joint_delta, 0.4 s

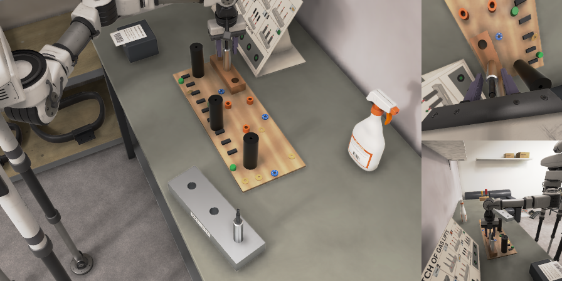R joints -51 94 95 70 85 87 82, 844 175 121, -1 1 -100, -98 20 1, 40. Torso joints 659. Base. Camera 318 -953 1209, 23 58 -78, 91 -42 -4

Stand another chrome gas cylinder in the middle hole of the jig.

R500500500500500500500460 B500500500
